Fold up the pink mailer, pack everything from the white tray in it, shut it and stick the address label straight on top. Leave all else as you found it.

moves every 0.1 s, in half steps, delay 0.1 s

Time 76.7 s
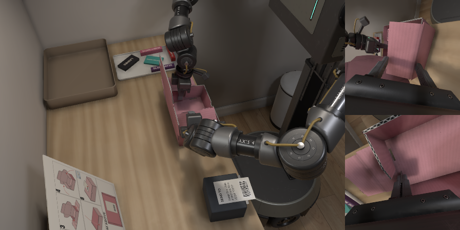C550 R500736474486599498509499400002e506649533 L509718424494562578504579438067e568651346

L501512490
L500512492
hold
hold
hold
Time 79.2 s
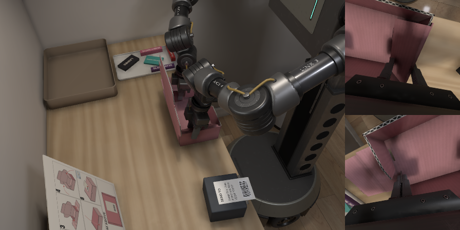C550 R499736474486599499509500400002e506649532 L510732425480598495522499403039e544645375

L504524490493500534500
L504518493495500533482e527538482
L504510487494500524500e529536477
L505504488498502514491e527528479
L504502490499502507500e522520485
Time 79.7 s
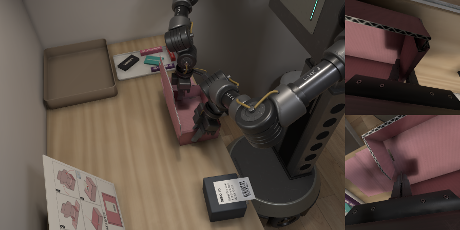C550 R499736474486599499509500400002e506649532 L511736423454588489523500403015e549654371

L501500496e517516491
L500498497e513512495
L500494497e511510497
L501494499e508506497
hold
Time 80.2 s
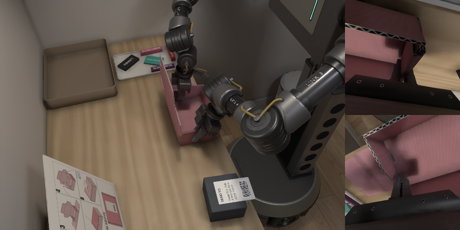C550 R500736474486599498509500400002e506649532 L511736421452587488522499403009e553657369

L501496501
hold
hold
hold
R490508496 L488498495
R477508490 L477498490503500500500
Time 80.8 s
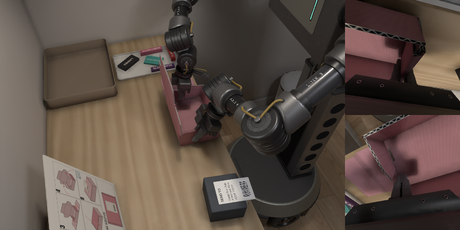C550 R500736474486599498510499400002e506649532 L511736421452587488522499403009e553658369

R470508486 L471498487
R471508487501498499500 L473500489501500501504
R481508491 L483506492
L494516497
L500526497501500499496
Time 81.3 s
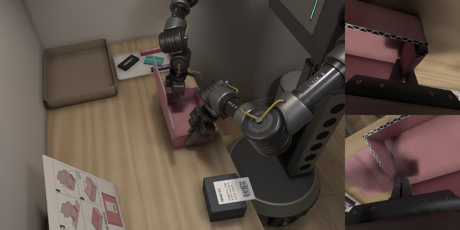C550 R494736471486599499510500401002e506648529 L505736418452587488523499403013e553656367

L499530499
L499526499500500500500
R500508500497500497500 L499524501
hold
L499522501500502500504
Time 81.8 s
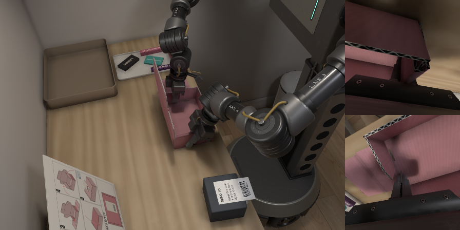C550 R494736471486599498511500401002e506648529 L506740418452587488523500403010e554658367

hold
hold
hold
R500508500498500496524 L499518499499500504495
hold
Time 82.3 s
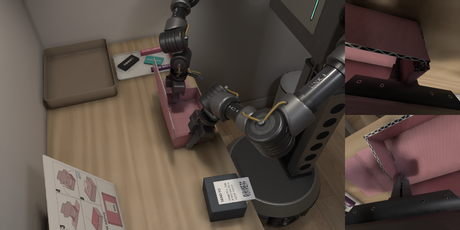C550 R494736471486599498510500401002e506648529 L506740418454588489523500403014e554658367

hold
hold
hold
hold
hold
hold
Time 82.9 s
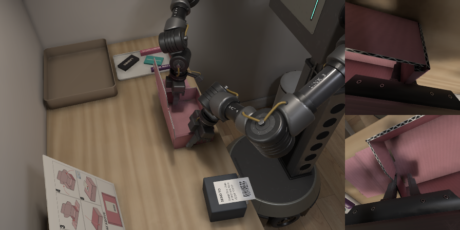C550 R494737471487599498510499401026e506648529 L506740418454588489523500403009e555658367

R497494500500500500511
R504460501497498497500e488472510
R512426505495496493528e476436521
R511418518494494492500e471416535
R506434535494492489532e477428555 L497516500
R496462558491490486500e490460583 L497512500
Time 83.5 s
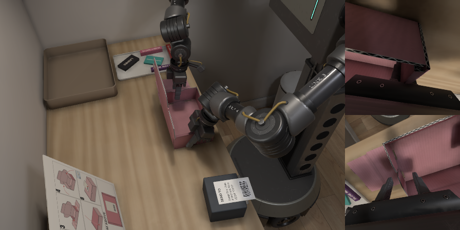C550 R496725473490599494513496401054e502638534 L506740418454588489523500403009e555658367

R487486577488488484534e502484605 L497506500
R482498591488486484500
R483504590488488484518
R486522571491492489500
R490542550495494493500
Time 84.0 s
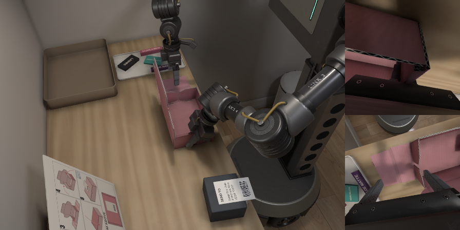C550 R494720492503599485522484404110e503633558 L506740418453588489523500403010e555658367

R493542531
R495528517
R498512509
hold
hold
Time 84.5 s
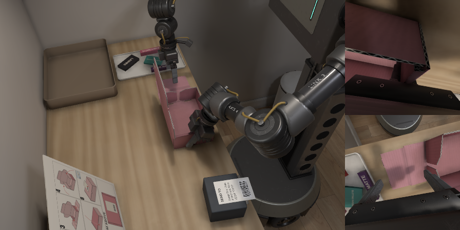C550 R492727500507598483524482405110e506636565 L506740418453588489523500403009e555658367

hold
hold
hold
R498500496
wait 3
R500526506493502499500 L499506501503500506500
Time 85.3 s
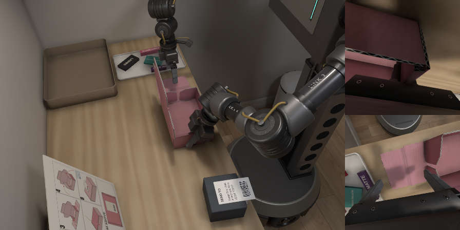C550 R492727499507598483524482405110e506636565 L506740418453588489523500403009e555658367

R500550508486502501500 L499506501509500505500
R502556504484502499500 L499506499509500505500
R501540493484502499500 L499506499506500505500
R505522480486500498500
R506504473489500498500e503504503 L499506499502500504500
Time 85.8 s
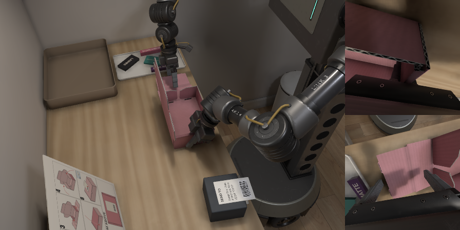C550 R492736500507596473522472407110e509643569 L506740418452588494523506403010e557658363

R503486479489500498500
R502474489487500496500
R500460494480500495500 L499506501497500503500
R501448490476500494500 L499506501496500502500
R502436483474500493500 L499506501494500503500e491500513
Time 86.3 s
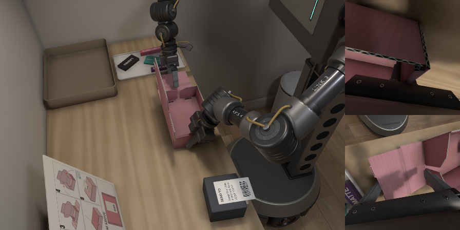C550 R493732496510592461521460411110e511643573 L506740418452587494523506403009e557658363

R504426474474500493500 L499506501493500502500
R507424460476500494500 L499506501493500502500
R512426446479500497500 L499506501493500502500
R515436430484500497500e486488482
R517452418
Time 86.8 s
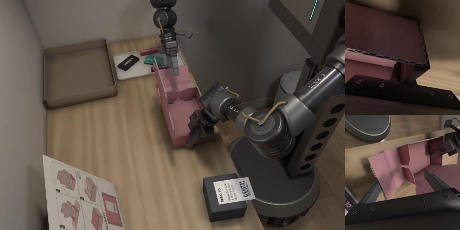C550 R495714488514581443519441421110e513639580 L506740418453588489523501403009e554658366

R520468413
R519480414499500499500
R517492421
R516498428
R514510434501500501500
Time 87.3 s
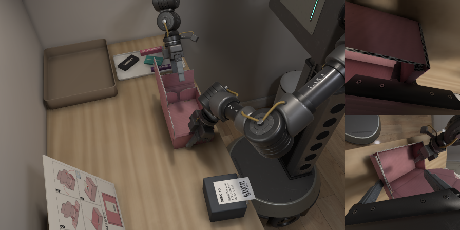C550 R500706468515579440518439423110e507639567 L506740418453588489523500403009e554658367

R513524439504500501500e489510438
R512538448509500502500
R509544460513500504500
R506548473520500505500
R503550481522500506500
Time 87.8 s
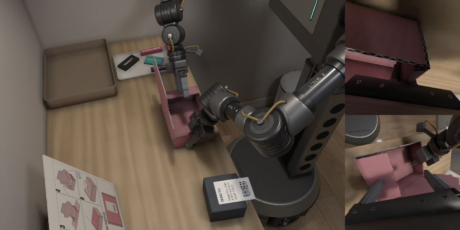C550 R503712454513583446519444419110e504642551 L506740418453588489523500403009e554657367

R502548491522500506500
R500538500519500503500
R495492514503500500500
R492448530483500495500
R483428560473500494500e504478617
